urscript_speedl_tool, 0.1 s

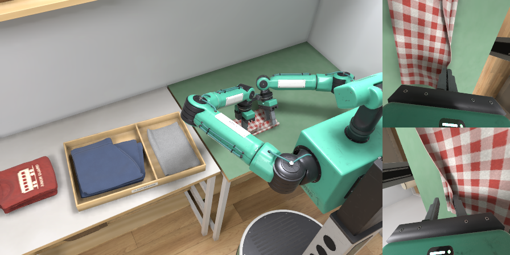R 448 1352 1187, 27 79 -55, -35 61 71, 35. L 297 1318 1106, 12 97 -23, 42 -26 -87, 2. Base. Camera 2166, 2 76 64, 100 -3 0

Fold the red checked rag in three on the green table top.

speedl(in_tool([-0.010, 0.004, -0.002, 0.00, 0.00, 0.00]), a=5) # right
rq_move(174) # right
speedl(in_tool([0.000, 0.000, 0.000, 0.00, 0.00, 0.00]), a=5) # left
rq_move(255) # left
set_base([0.000, 0.000, 0.00])
